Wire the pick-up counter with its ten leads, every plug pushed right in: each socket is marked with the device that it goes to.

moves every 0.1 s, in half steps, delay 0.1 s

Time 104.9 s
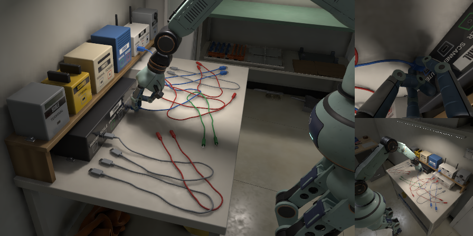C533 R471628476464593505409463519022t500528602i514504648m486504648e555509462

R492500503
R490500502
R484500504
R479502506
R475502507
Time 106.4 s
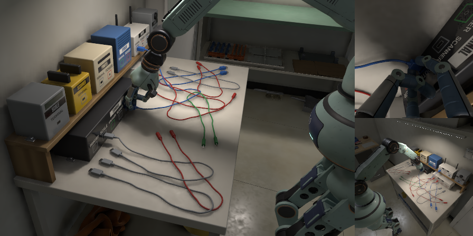C533 R467628477464593505409463519022t500528601i514503648m487502647e553512463

Ri511507499m489506498
Rt500500499i511506498
Ri511506499m488507499
Rt500501500i502503500m497505501
Rt500500501i498502501m500506502
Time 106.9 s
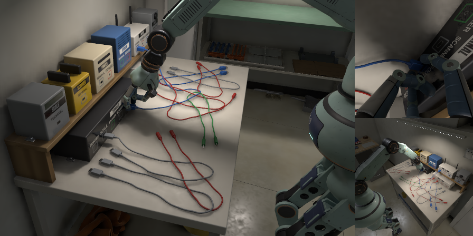C533 R467628477464593505409463519038t500528601i526510646m476508645e553512463

R498500501t500500501i496500501m504508504
Rm507509504
Rm509510503
Rm509510500
Rm506509498
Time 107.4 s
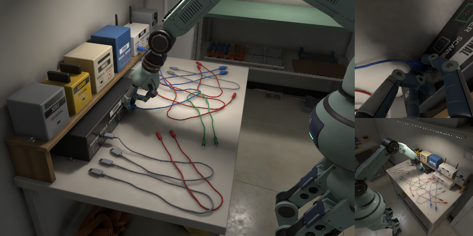C533 R467628477464593505409463519035t500528602i522511647m481512650e554512463

Rm500508496
Rm492508497
R496500499m489505497
R503500497501502497500m485504499
R513500495500508494500m481504502
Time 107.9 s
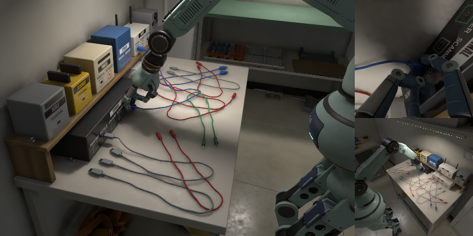C533 R467628477464593505409464519035t500528602i522511647m480512644e553512462

R519502495502510493500m485501505
R519502493502510493500i499501500m501498504
R513500495m511498501
Ri499501499m513498499
Rm509499498
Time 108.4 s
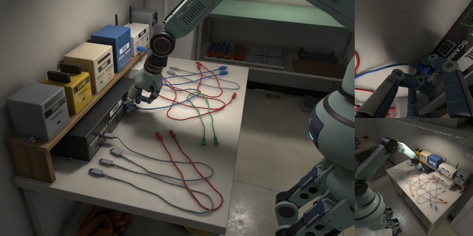C533 R471628476469595508409468526040t500528602i522512647m472513648e554511461

hold
Ri491495500m508496500
Ri488494500m512494501
Ri487493499m512493500
Ri490494498m512493498
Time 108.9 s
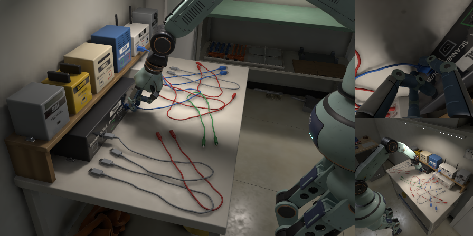C533 R471628476469595508409468526026t500528602i514508647m484509648e554511461

Ri485493496m514492496
Ri485494495m517492494
Ri483494494m518493493
Ri482495491m521493489
Ri481497488m523495486
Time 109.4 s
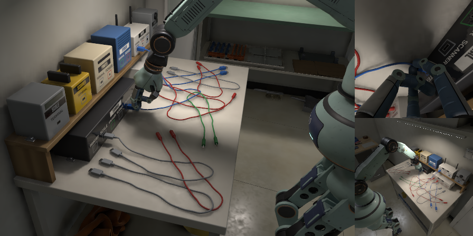C533 R471628476469595508409468526014t500528603i507501648m491502648e554510461

Ri484501491m521498488
hold
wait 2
R495502498
R489504500
R487504500
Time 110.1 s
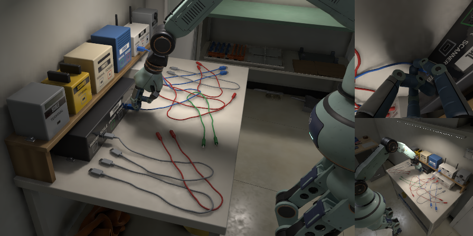C533 R471628476469595508409468526014t500528602i508502647m492503648e554511461

R485504501
R482502502i496505498m504503497
R480502503i494508497m506507495
R481504505t500500499i492514497m508512495
R479502506i492517498m511515495
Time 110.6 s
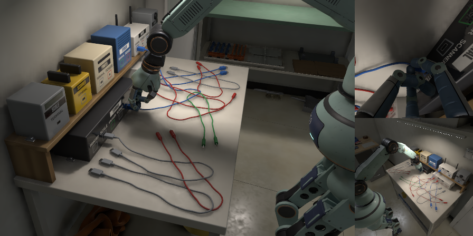C533 R469629476470595508409469526015t500528602i507498644m491498644e553513461

R477500506i492518501m513515498
R473500508t500500501i493518504m514514501
R473500508
R477500506501500504500
R490504502
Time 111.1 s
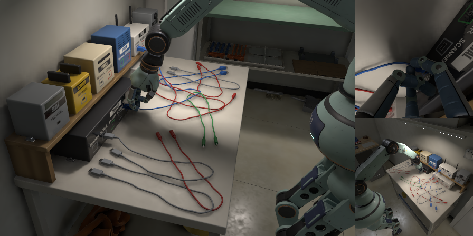C533 R469628476471595508408469526015t500528602i509496644m492496644e552514461

R504504499
R506504498
R499504498
R494502500
hold
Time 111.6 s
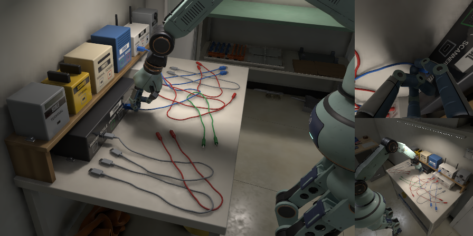C533 R471629476470595509409468526016t500528603i509505648m492505647e554511461

hold
Ri510506501m491505501
Ri511506499m489506499
hold
Ri510508498m491509499
Ri505504501m489514501
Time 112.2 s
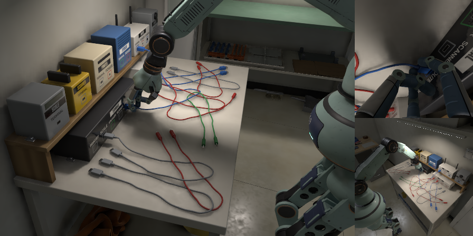C533 R470629476469595509409468526029t500528603i518511647m483509646e553512461

Ri501501501m494507501
Ri498499501m499499501
Ri498498500m503495501
Rm503495500
Rm502497500
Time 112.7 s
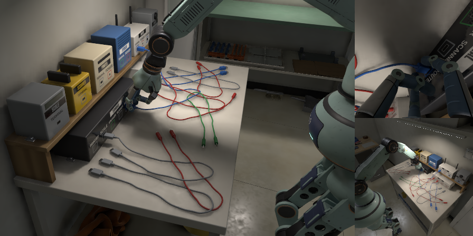C533 R470629476469595509409468526035t500528603i520512647m479514647e553512461

hold
hold
R502494499
R506486498
R518472496
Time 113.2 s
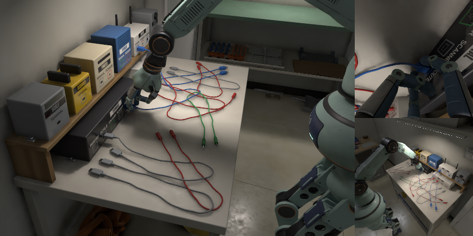C533 R471627476469595509409468526034t500528603i520512647m480512647e554510461

R530460493
R541452489
R546454487
R537466491
R523480494
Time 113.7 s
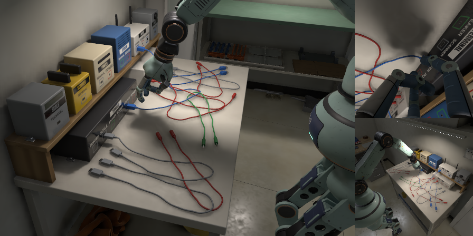C533 R481616473468595509409467526034t500528603i520512647m480512647e562497459

R512492498
hold
hold
R498500501
Ri511506500m489506500
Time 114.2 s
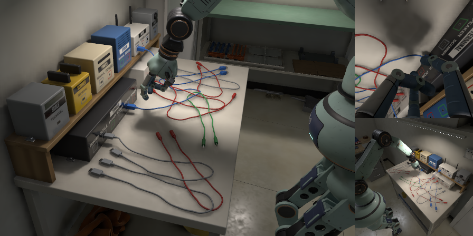C533 R482615472469595509409468526034t500528603i520512647m480512647e563496459

Ri515509500m485509500
Ri515509500m484509500
Ri512507500m488507500
hold
hold
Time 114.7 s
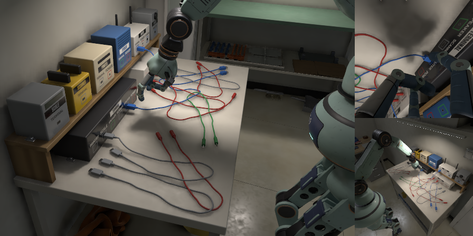C533 R482615473469595509409468526061t500528603i538522647m462522647e563496459

hold
hold
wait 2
Rt500477520i491494488m509494488
Rt500450537i501500499m499500499
Rt500425539i514508501m486508501
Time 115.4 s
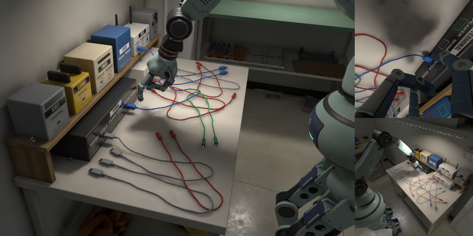C533 R482615473469595509409468526047t500517614i534519642m466519642e563496459

Rt500428524i527516505m473516505
Rt500444511i532518502m468518502
Rt500463501
Ri512507499m488507499
Rt500491498i503502499
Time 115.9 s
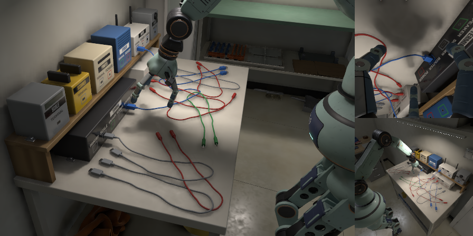C533 R482615473469595509409468526141t500425648i570540647m430540647e563496459

Rt500496499m499501500
Rt500497499
Rt500501500i497498500m504498500
R502500512499506496500t500512500i489494500m511494500
R502502529497516492500i489494500
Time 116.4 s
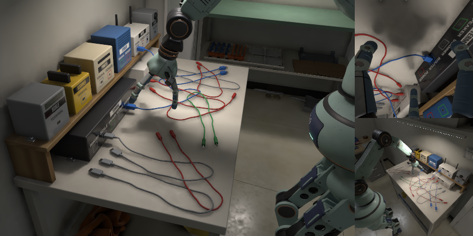C533 R482615473469595509409468526142t500420647i569539647m431539647e563496459

R505506560493530486500t500510500i490495500m509495500
R507510589487544477500t500506500i490495500m510494500
R511516607484552474500t500505500i490494500m510494500
R511518607484550474500t500505500i490494500m510494500
R511528588488540479500t500506499i490494500m510494500
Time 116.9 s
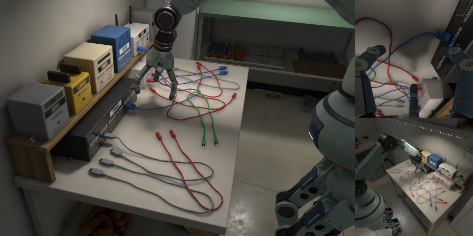C533 R485618494490599505421489560107t500435647i552530647m448530647e558507472

R507538561491528486500t500507499i490494500m510494500
R503536531495514493500t500508500i490494499m510494500
R500528511t500509500i490494495m510494496
R499516503500500500500t500509500i490494490m510494491
R500504500500500500500t500509500i489493487m511494487
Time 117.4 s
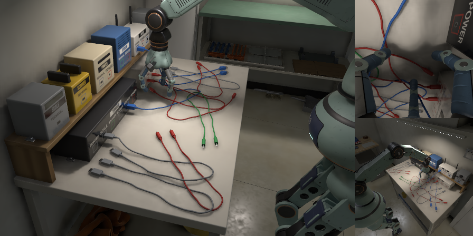C533 R487626505500600500432500573076t500447647i536521644m463521645e555518478

Rt500511496i490494491m510494490
Rt500512492i490494495m510495494
Rt500512489i491495499m509495498
Rt500512489i495497499m505497499
Rt500510493i495497499m505497499
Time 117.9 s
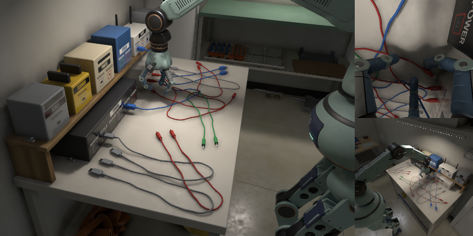C533 R487626505500600500432500573041t500465637i521512633m478513633e555518478

Rt500508497i496498500m505497500
Rt500506500
Rt500505500i498499500
Rt500504500
Rt500504499i498499499m502499499
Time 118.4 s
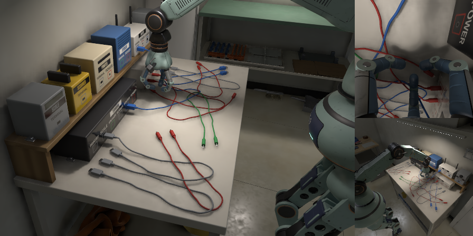C533 R487626505500600500432500573025t500477633i517510633m483510633e555518478

Rt500506497i492496495m507496495
Rt500502499i498499499m502499499
Rt500501501i502501501m498501501
hold
hold
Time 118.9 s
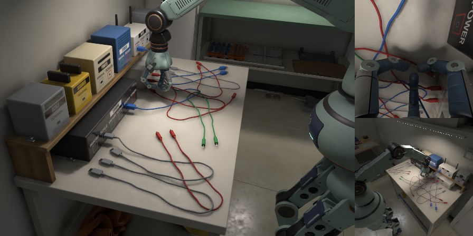C533 R487626505500600500432500573019t500481632i515508631m486508632e555518478

R509510507500496500500t500501499i498499499m502499499
R517518517500492500500t500506496i491495495m509495495
R512528528500488500500t500503498i497498498m503498498
R503536533500486500500t500508496i491495494m509495494
R499536526500490500500t500500501i500500501m500500501
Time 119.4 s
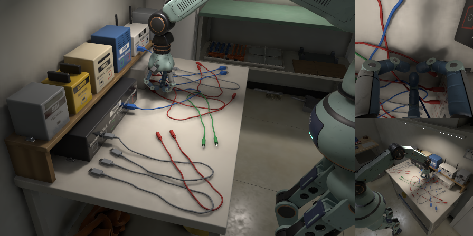C533 R489631509500600500427500568011t500485630i511506629m489506629e555521482

R494530513t500498503i504502504m496502504
R485522505m493504506
R481516505m493504504
R486508503i503502502
hold
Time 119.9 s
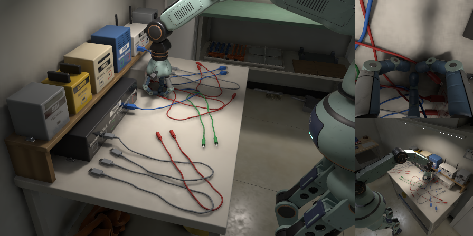C533 R486637512500600500425500566014t500484632i511505630m486507632e553528483

Ri504504504
Ri505505504
R498504501i506506505
R498498501
R496492501500498500500i507506506m499502502
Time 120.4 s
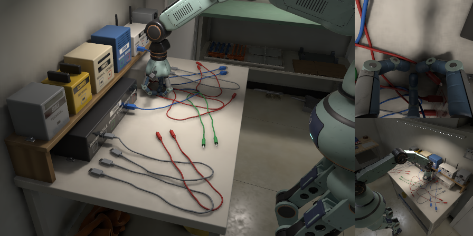C533 R486636512500600500425500566016t500484633i512506630m484508633e553528483

R489494504500492500500i506505505
R483500506500486500500
R489508504m501501500
R494514502i502502501
R498512501i502502502m502500499
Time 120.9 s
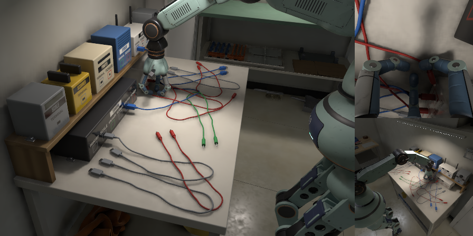C533 R483636513499600500421500561020t500483633i516509633m484509634e552530483

Ri501503503
R500510500m502500499
Ri501503503
Rm501501499
R503506501
R504502499m501500499
R514502491i501503504
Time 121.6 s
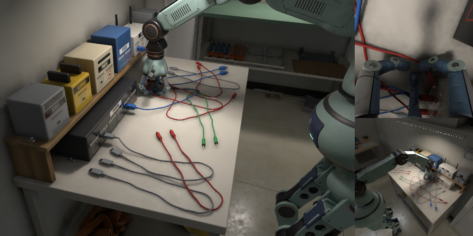C533 R483636513499600500421499561018t500483633i515509632m486509632e553530483

R523504481
R533504473i501499503
R534504471i502497502m500499500
R525498480i502496502
R510490492i503496501m499500500
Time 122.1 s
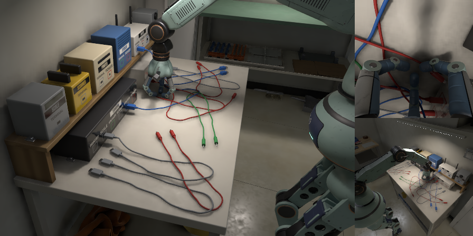C533 R489635508499600500421499561018t500483633i514512634m486508632e554521481

R502478499i502496500
R500468500i500498499
R500478500i499500498
Ri498500498
R500500500
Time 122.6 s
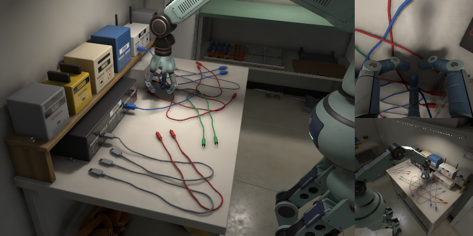C533 R490630507500600500421500561018t500483633i515508634m486509632e556518480

Ri499500499
hold
R490498495
R478496493500498500500
R473496491500494500500
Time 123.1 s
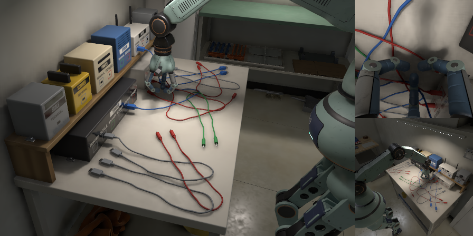C533 R488630507500600500421500561017t500483633i514508633m486509632e555519480

R476496492500492500500
R483498495
hold
R500500500
hold
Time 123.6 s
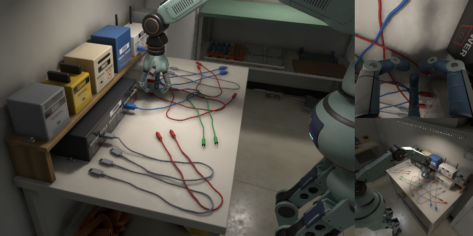C533 R484629506500600500418500558017t500483633i514508633m486509632e553522479

R500502500
R506512504500498500500
R514522508500496500500
R512528509500496500500
R505532507500496500500
R498526505
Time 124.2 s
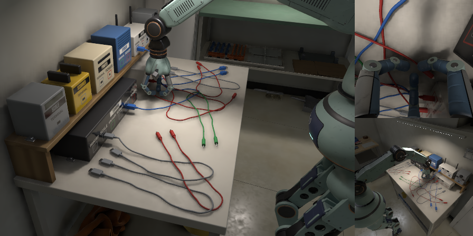C533 R486634507500600500417500556017t500483633i514508633m486509632e553525480

R491516503
R492508503
hold
Ri501501501m500500501
hold
Rt500504501i496498501m504498501
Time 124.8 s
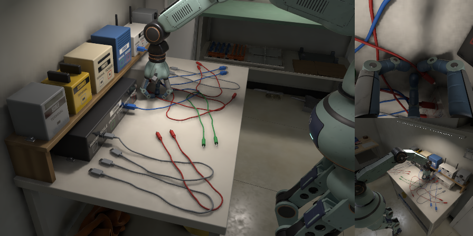C533 R485637508500600500417500555016t500484632i514507632m486508632e552527481

hold
Rt500504500m504498500
Rt500504500i496498500m504497500
Rt500504500i496498500m504497500
Rt500504500i496498500m504498500
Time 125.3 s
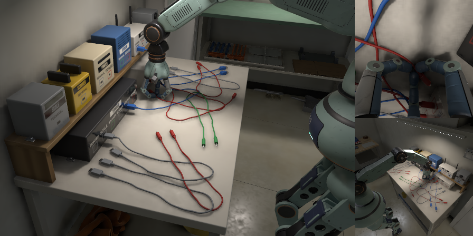C533 R485637508500600500417500555007t500489633i510506633m490505633e552527481

R502506499t500505500i495497500m505498500
Rt500505500i499499500m505498500
Rt500501499m505498499
Rt500502498i498498498m502499498
Rt500506495i491494493m508495493
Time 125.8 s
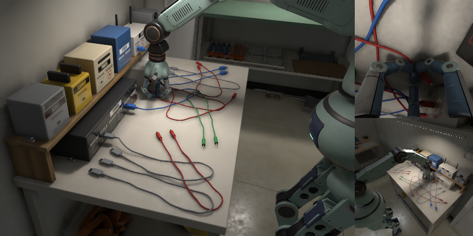C533 R485636508499600500417500555003t500491633i510506634m493504634e552527481

Rt500512492i484491488m514492488
Rt500515490i480489484m518490484
Rt500514490
hold
hold
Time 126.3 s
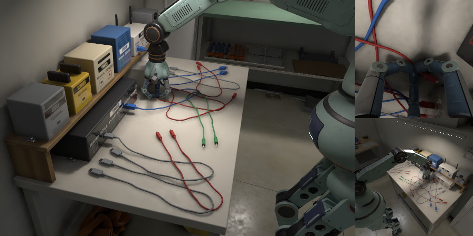C533 R485637508499600500417500555000t500493632i509505632m494503632e552527481

hold
R502502499
R502498499
R503492497
R505480496t500509493i485492489m512493490
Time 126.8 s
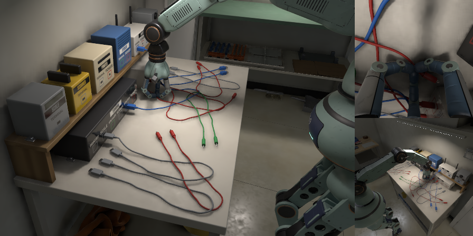C533 R485636508500600500417500555000t500493632i509505633m495503632e553526480

R507466495t500506496i490495494m508495494
R509458495
R505472496i490495493
hold
R500500500
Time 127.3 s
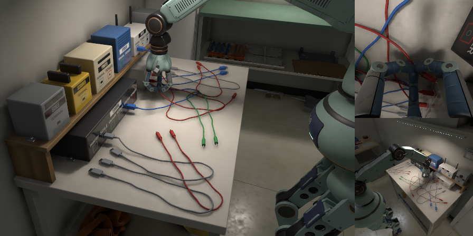C533 R487629507500600500416500555000t500493633i509504633m494503633e555520479

hold
hold
hold
R500496489500496500500t500508494i488494491m510495492
R504494471500488500500t500511491i483491487m515492487
R509498437500474500500t500512491i483491486m515492486
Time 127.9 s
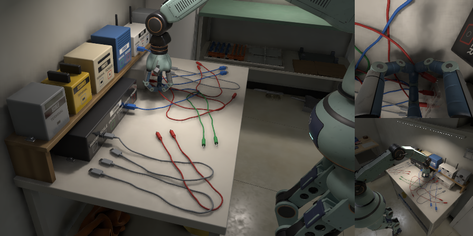C533 R487628505500600500415500553000t500493633i509504633m494503633e555518478

R514506410500464500500
R510512405500462500500
R500516413499464498500
R477518449499476498500
R458518485500488500500
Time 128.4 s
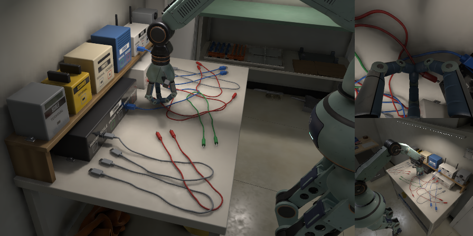C533 R487631483500600500403500524000t500493633i509505633m495503632e553515467

R461514504
R474508505
R488504502
hold
hold
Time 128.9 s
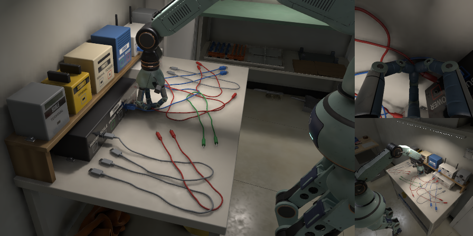C533 R480633483500600500402500521000t500493633i509505633m495503632e550522467

R497494510500504500500
R496490518500506500500
R497490522500506500500
R499490520500508500500
R500494511
